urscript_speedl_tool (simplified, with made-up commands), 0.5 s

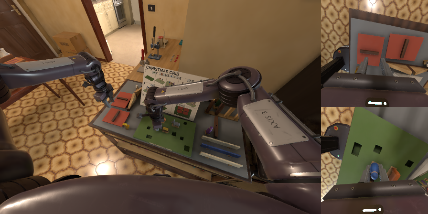R -24 617 314, 1 100 0, -18 0 98, 23. L -321 531 438, 1 100 0, 24 0 97, 36. Base. Head 4 52. Camera 674, 0 79 61, 100 0 0

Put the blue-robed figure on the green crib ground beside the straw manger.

right: speedl(in_tool([0.000, 0.000, 0.000, 0.01, 0.00, 0.00]), a=5)
right: rq_move(177)
left: speedl(in_tool([0.000, 0.000, 0.000, 0.00, 0.00, 0.00]), a=5)
left: rq_move(171)
set_base([0.000, 0.000, 0.000])
set_head([0.00, 0.00])
